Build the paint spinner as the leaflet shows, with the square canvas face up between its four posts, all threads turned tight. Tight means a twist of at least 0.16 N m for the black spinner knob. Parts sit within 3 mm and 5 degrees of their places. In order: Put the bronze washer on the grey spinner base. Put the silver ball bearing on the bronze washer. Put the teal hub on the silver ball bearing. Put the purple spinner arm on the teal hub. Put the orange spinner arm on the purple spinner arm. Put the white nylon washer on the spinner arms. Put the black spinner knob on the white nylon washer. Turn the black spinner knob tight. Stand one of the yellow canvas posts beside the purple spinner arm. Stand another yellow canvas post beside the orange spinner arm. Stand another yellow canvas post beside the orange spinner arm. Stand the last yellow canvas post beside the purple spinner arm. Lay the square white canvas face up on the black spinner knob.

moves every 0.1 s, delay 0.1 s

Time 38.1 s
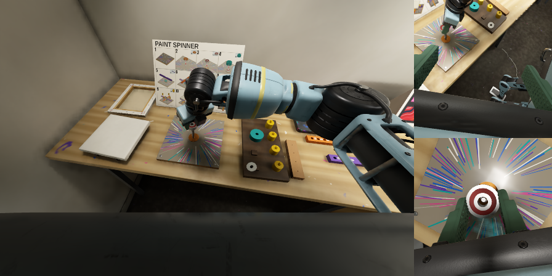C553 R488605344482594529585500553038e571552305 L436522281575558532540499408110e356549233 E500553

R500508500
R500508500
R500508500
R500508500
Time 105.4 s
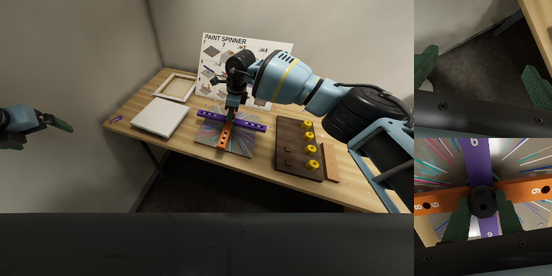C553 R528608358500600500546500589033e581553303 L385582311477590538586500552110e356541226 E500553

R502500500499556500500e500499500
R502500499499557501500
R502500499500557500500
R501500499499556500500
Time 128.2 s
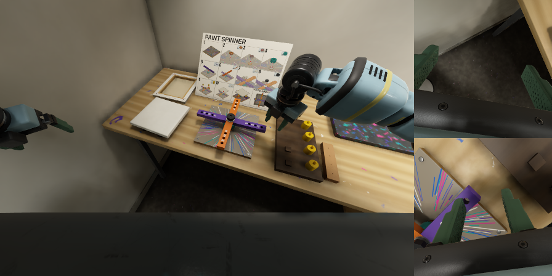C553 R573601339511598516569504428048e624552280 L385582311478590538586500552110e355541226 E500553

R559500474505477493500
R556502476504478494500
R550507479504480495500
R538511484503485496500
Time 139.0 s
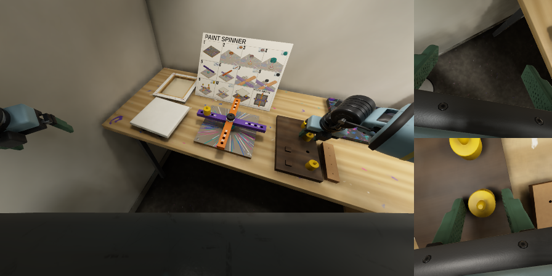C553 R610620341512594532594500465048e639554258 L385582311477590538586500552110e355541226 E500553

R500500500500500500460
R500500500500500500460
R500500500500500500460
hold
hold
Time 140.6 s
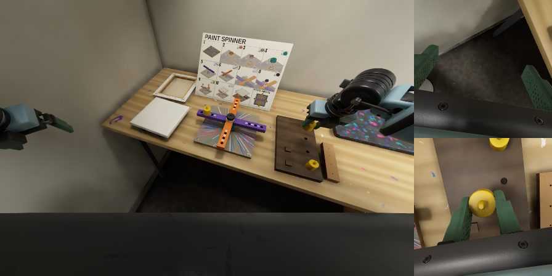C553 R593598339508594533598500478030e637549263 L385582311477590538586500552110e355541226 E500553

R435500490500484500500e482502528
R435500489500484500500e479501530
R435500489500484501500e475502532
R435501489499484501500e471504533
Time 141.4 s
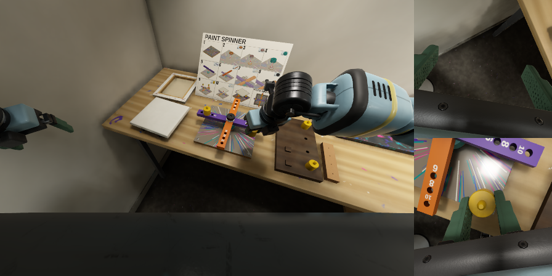C553 R536598330492594533597500526030e612552291 L385582311477590538586500552110e355541226 E500553

R463506494500490501500
R478508496500494500500
R491506498
hold
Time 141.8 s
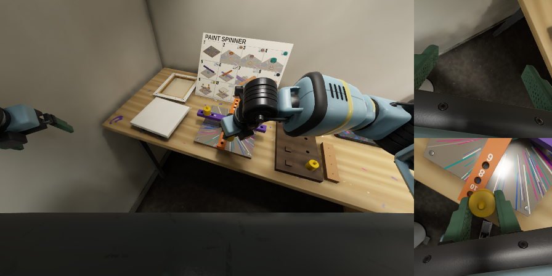C553 R522601327487594531593500538030e604554295 L385582311477590538586500552110e356541226 E500553

R500500500
R500500500
R500500501
R498501506
R495502511
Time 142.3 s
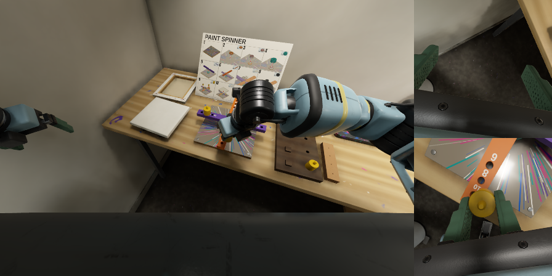C553 R521601328487594531593500538030e603554295 L385582311477590538586500552110e355541226 E500553

R494503514
R494503514
R497505509e496499502
R499506503
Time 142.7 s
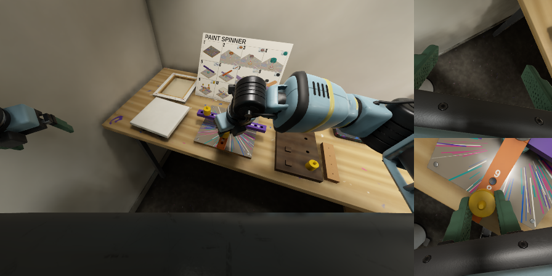C553 R519603333487594531592500538030e600554297 L385582311477590538586500552110e356541226 E500553

R500506500
R500507500
R500507500
R500506500
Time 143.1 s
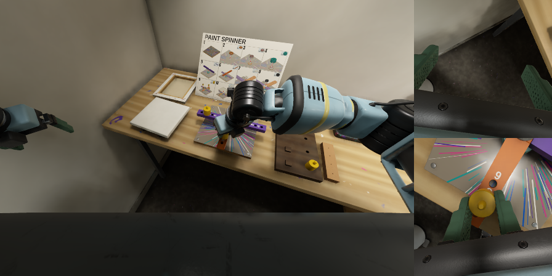C553 R519606334487594531592500538030e600556297 L385582311477590538586500552110e355541226 E500553

R500505500
R500504500
hold
hold
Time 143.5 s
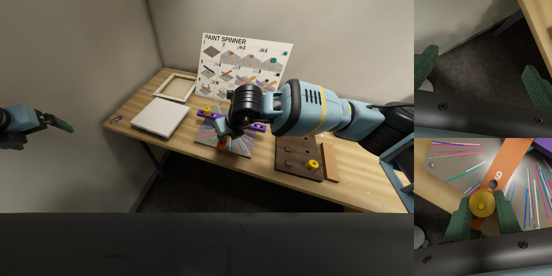C553 R519608333487594531592500538030e600557296 L385582311477590538586500552110e355541226 E500553

hold
R500500500500500500514
hold
hold
hold
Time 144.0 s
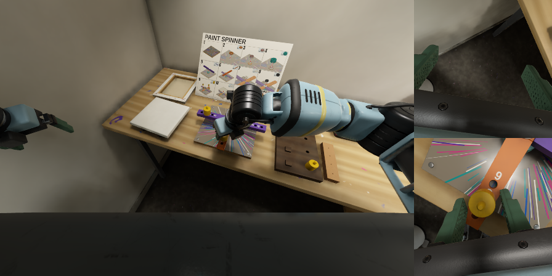C553 R519608334487594531592500538044e600557296 L385582311477590538586500552110e355541226 E500553

R500496500
R500489500
R504479499500501500500
R511470497500503500500
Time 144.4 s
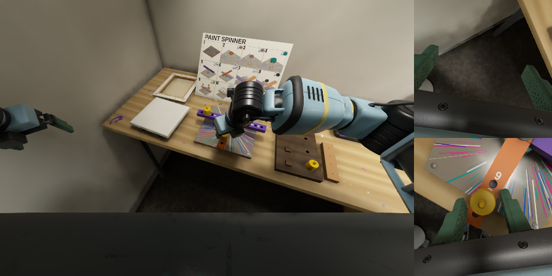C553 R519603333487594531593500537044e600554297 L385582311477590538586500552110e356541226 E500553

R526473493500507500504
R544487488499512500500
R556498484499515500500e544495472
R560501483499516500500e545495467
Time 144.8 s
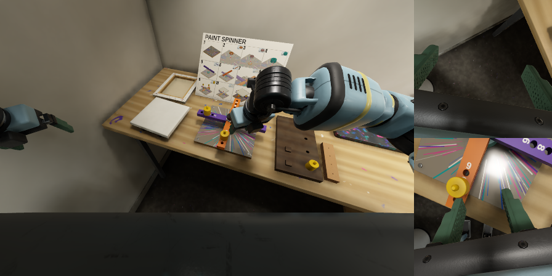C553 R537596328492594533598500522048e614550289 L385582311478590538586500552110e355541226 E500553

R560500483499516500500
R559500483499516500500
R558500483500516500500
R559501482499516499500
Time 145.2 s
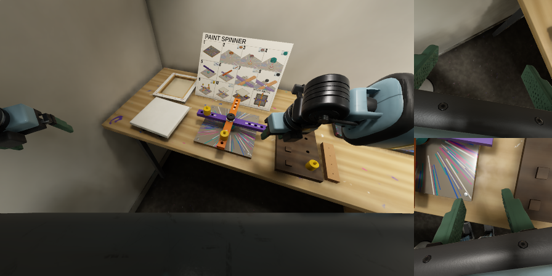C553 R563596321500594533600501497048e633549270 L385582311478590538586500552110e355541226 E500553

R559504482499516499500
R558509483499516500500
R553514485499515500500
R546519487499513500500
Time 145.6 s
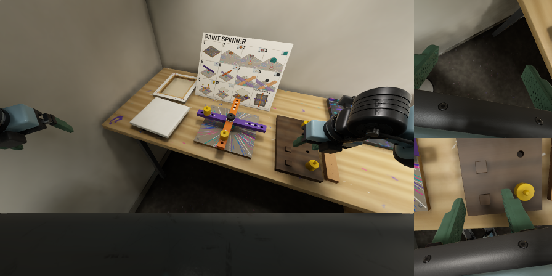C553 R586598314507595531597501476048e642548253 L385582311478590538586500552110e355541226 E500553

R534519490500510500500
R522515493500506500500
R512509496500503499500
R504504499
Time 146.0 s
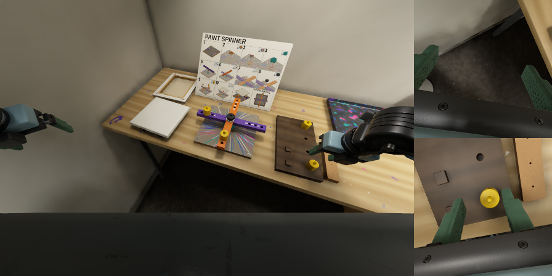C553 R599606309511595530593500463048e647547239 L385582311477590538586500552110e355541226 E500553

R500501500500500500500
hold
hold
R500506499
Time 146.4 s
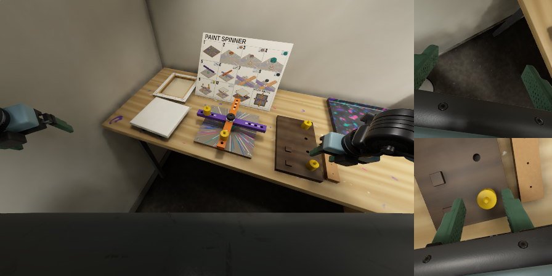C553 R599606309511595530593500463048e647547239 L385582311477590538586500552110e355541226 E500553

R500512498
R500520498
R499525498
R499524498
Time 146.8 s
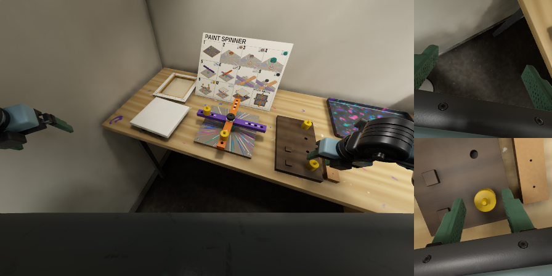C553 R599614308511595529593500464048e646549239 L385582311477590538586500552110e355541226 E500553

R500520499
R500512500
R500505500
hold
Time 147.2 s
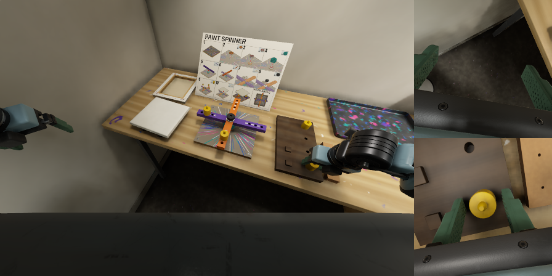C553 R599620308511595530593500464048e646550240 L385582311477590538586500552110e355541226 E500553

hold
R500500500500500500460
R500500500500500500460
R500500500500500500460
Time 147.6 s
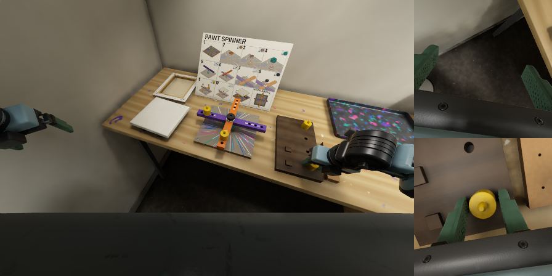C553 R599620308511595530593500464031e646550240 L385582311477590538586500552110e355541226 E500553

hold
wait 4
R500491500
R499480501
R495466505500499500500e500491503
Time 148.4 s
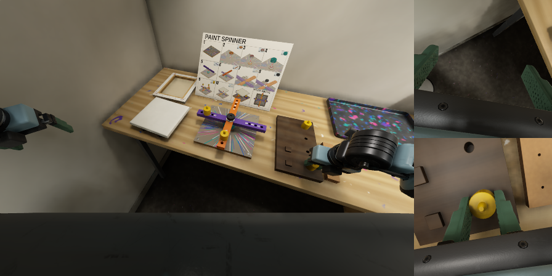C553 R599617308511595530593500463030e646549239 L385582311477590538586500552110e355541226 E500553

R489457512500497500500e497492513
R477459526500494500500e491495533
R466471538499491500500e484501550
R459484547500490499500e476503559
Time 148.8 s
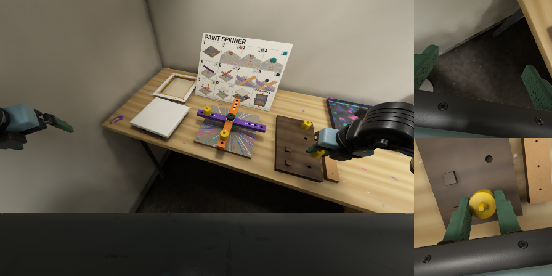C553 R592601317509595530595500470030e642547252 L385582311477590538586500552110e355541226 E500553

R456495550500489500500e470506558
R456499550500489500500e467506553
R456500550501489500500e463505549
R455501550501488500500e460503545
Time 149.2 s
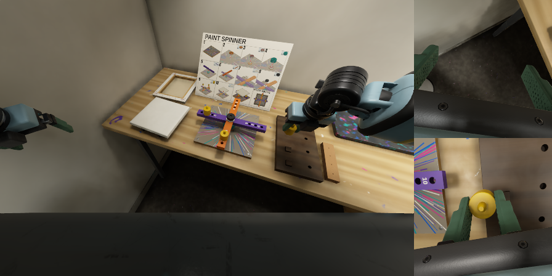C553 R573598338505595530599500486030e628550276 L385582311477590538586500552110e355541226 E500553

R455501550501488500500
R455500550501489500500
R456500550501489501500
R459502547501489501500
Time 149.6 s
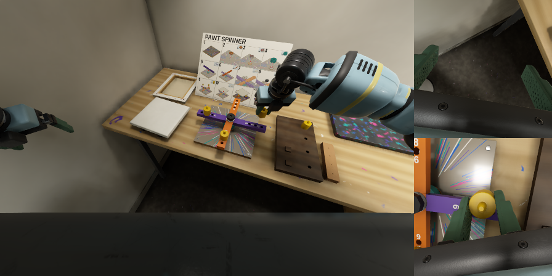C553 R553598360499595530600500504030e607550294 L385582311477590538586500552110e355541226 E500553

R464504542501491500500
R475506530501494500500
R485509518501496500500
R495507508
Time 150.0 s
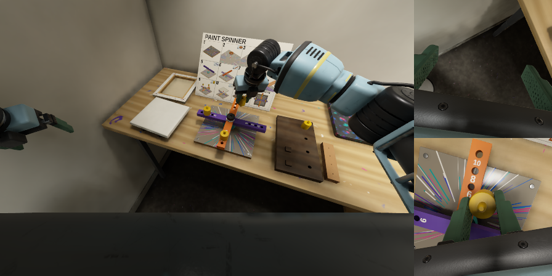C553 R539600376495595530599500516030e590551301 L385582311477590538586500552110e356541226 E500553

R500503503
R501500501501500500500
hold
hold
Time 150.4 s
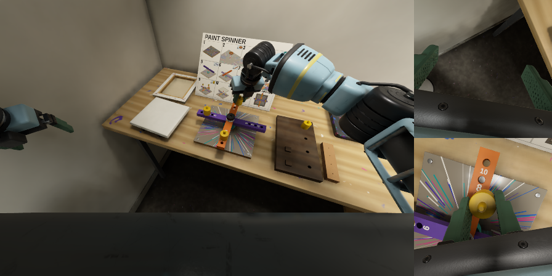C553 R538601377495595531599500517030e589551301 L385582311477590538586500552110e355541226 E500553

R500502506
R499504513
R497504516
R497504515
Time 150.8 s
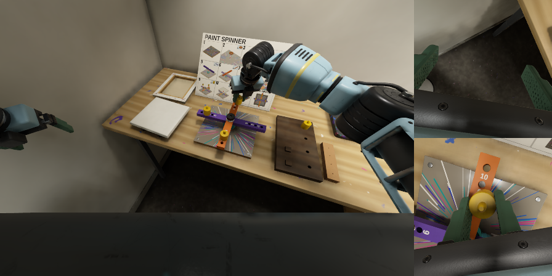C553 R538602381495595531599500517030e585552302 L385582311477590538586500552110e355541226 E500553

R498504509
R499506503
R500507501
R501507500
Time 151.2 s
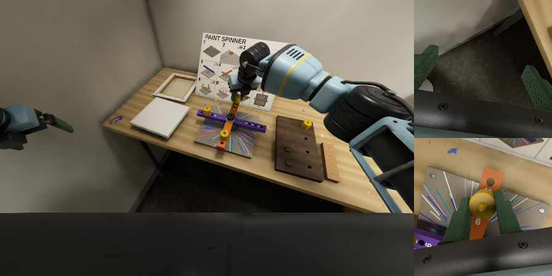C553 R537604384495595531599500517030e582552303 L385582311477590538586500552110e356541226 E500553

R500506500
R500506500
R500505500
R500504500
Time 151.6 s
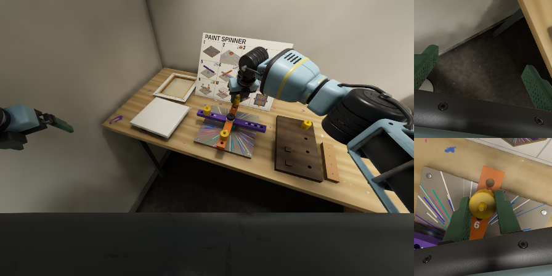C553 R537607384495595531599500517030e582554303 L385582311477590538586500552110e355541226 E500553

hold
hold
hold
R500501500500500500514
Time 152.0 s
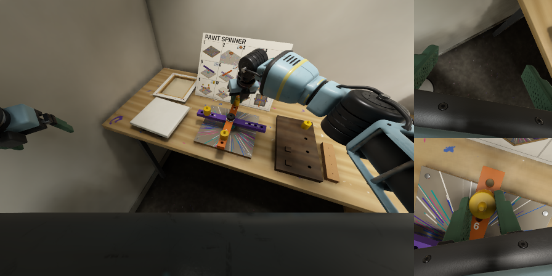C553 R537608384495595531599500517030e581554303 L385582311477590538586500552110e355541226 E500553

hold
hold
hold
R500496500
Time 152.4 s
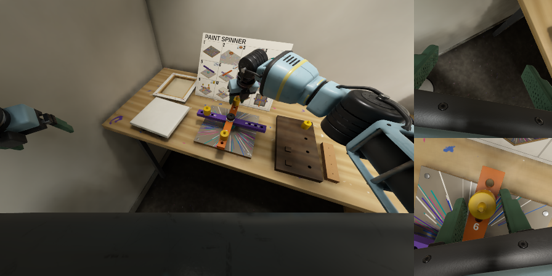C553 R537608384495595531599500517044e581554303 L385582311477590538586500552110e355541226 E500553

R500489500
R504479499
R511470497500502500500
R525473492500505500504
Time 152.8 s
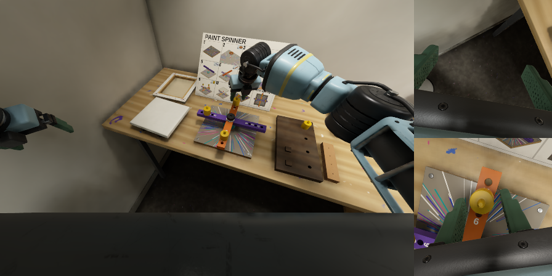C553 R539600384495595531599500515044e584550303 L385582311478590538586500552110e356541226 E500553

R542487486500508500500
R555498483500510500500
R558501482501511500500
R557501482501511500500
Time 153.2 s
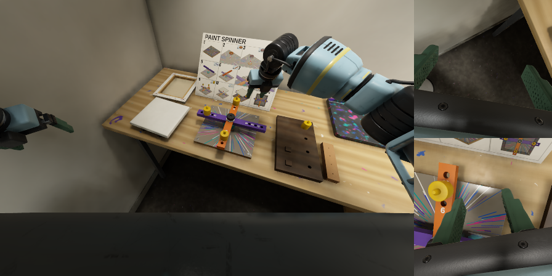C553 R561596377500594533600499501048e603549295 L385582311478590538586500552110e355541226 E500553

R557500482500511500500e541498474
R557500482500511500500e538496473
R557500482501511500500
R557503482500511500500
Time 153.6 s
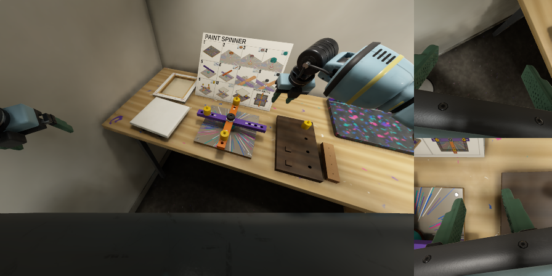C553 R586596368506594534599500484048e621549283 L385582311478590538586500552110e355541226 E500553

R557507482500511500500
R552513484500510500500
R544519486501508500500
R533519490501506500500
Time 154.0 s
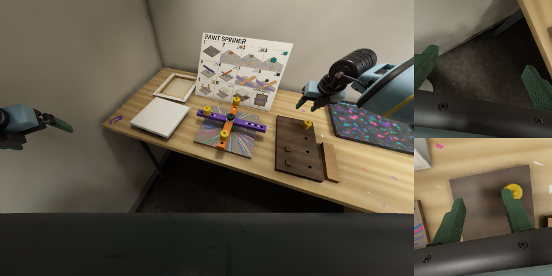C553 R607600362510594533596500471048e629550274 L385582311478590538586500552110e355541226 E500553

R521515493500504500500
R511509496
R504504499500501500500
hold
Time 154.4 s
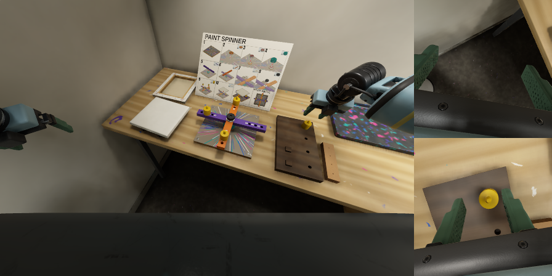C553 R615606359511594533594500466048e633552269 L385582311477590538586500552110e355541226 E500553

hold
hold
R500505499
R501512498
R502520497500500499500
